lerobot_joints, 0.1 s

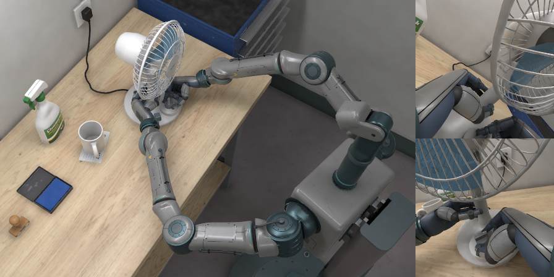R joints 116 7 29 68 58 -24 -30, 692 69 49, -10 76 -64, 99 13 -1, 9, tips 15 26 122, 16 66 123, 6 35 83, -9 30 76, -17 31 67. L joints 69 46 102 79 -60 1 41, 746 101 94, 37 -92 -12, -93 -37 -1, 27, tips 16 -30 122, 22 -72 124, 4 -72 123, -12 -71 119, -28 -66 108. Torso joints 766. Camera -88 747 1517, 34 -39 -85, -70 -72 5
{"right_j1.pos": 115.9, "right_j2.pos": 6.6, "right_j3.pos": 29.3, "right_j4.pos": 67.5, "right_j5.pos": 57.6, "right_j6.pos": -23.9, "right_j7.pos": -30.0, "right_grip.pos": 10, "right_thumb_x.pos": 15.0, "right_thumb_y.pos": 26.4, "right_thumb_z.pos": 121.6, "right_index_x.pos": 16.2, "right_index_y.pos": 65.7, "right_index_z.pos": 122.7, "right_middle_x.pos": 6.4, "right_middle_y.pos": 34.8, "right_middle_z.pos": 83.5, "right_ring_x.pos": -8.9, "right_ring_y.pos": 30.5, "right_ring_z.pos": 75.6, "right_little_x.pos": -17.4, "right_little_y.pos": 31.5, "right_little_z.pos": 66.8, "left_j1.pos": 68.5, "left_j2.pos": 45.6, "left_j3.pos": 102.3, "left_j4.pos": 78.5, "left_j5.pos": -59.7, "left_j6.pos": 1.4, "left_j7.pos": 40.7, "left_grip.pos": 29, "left_thumb_x.pos": 16.0, "left_thumb_y.pos": -29.9, "left_thumb_z.pos": 121.8, "left_index_x.pos": 22.2, "left_index_y.pos": -71.9, "left_index_z.pos": 123.5, "left_middle_x.pos": 3.6, "left_middle_y.pos": -72.3, "left_middle_z.pos": 123.2, "left_ring_x.pos": -12.2, "left_ring_y.pos": -71.5, "left_ring_z.pos": 119.1, "left_little_x.pos": -27.6, "left_little_y.pos": -66.4, "left_little_z.pos": 107.6, "t1.pos": 766.0}

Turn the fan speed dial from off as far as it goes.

{"right_j1.pos": 116.8, "right_j2.pos": 10.2, "right_j3.pos": 35.0, "right_j4.pos": 74.6, "right_j5.pos": 58.8, "right_j6.pos": -8.4, "right_j7.pos": -38.9, "right_grip.pos": 0, "right_thumb_x.pos": 17.6, "right_thumb_y.pos": 51.1, "right_thumb_z.pos": 111.9, "right_index_x.pos": 19.6, "right_index_y.pos": 40.4, "right_index_z.pos": 114.8, "right_middle_x.pos": 6.4, "right_middle_y.pos": 32.8, "right_middle_z.pos": 79.5, "right_ring_x.pos": -8.3, "right_ring_y.pos": 29.5, "right_ring_z.pos": 71.7, "right_little_x.pos": -15.9, "right_little_y.pos": 30.5, "right_little_z.pos": 63.0, "left_j1.pos": 68.3, "left_j2.pos": 45.3, "left_j3.pos": 102.2, "left_j4.pos": 78.2, "left_j5.pos": -59.7, "left_j6.pos": 1.1, "left_j7.pos": 40.7, "left_grip.pos": 13, "left_thumb_x.pos": 16.1, "left_thumb_y.pos": -54.0, "left_thumb_z.pos": 111.8, "left_index_x.pos": 20.9, "left_index_y.pos": -53.0, "left_index_z.pos": 119.5, "left_middle_x.pos": 3.6, "left_middle_y.pos": -64.3, "left_middle_z.pos": 121.1, "left_ring_x.pos": -12.2, "left_ring_y.pos": -68.0, "left_ring_z.pos": 118.4, "left_little_x.pos": -27.2, "left_little_y.pos": -66.5, "left_little_z.pos": 107.6, "t1.pos": 765.7}
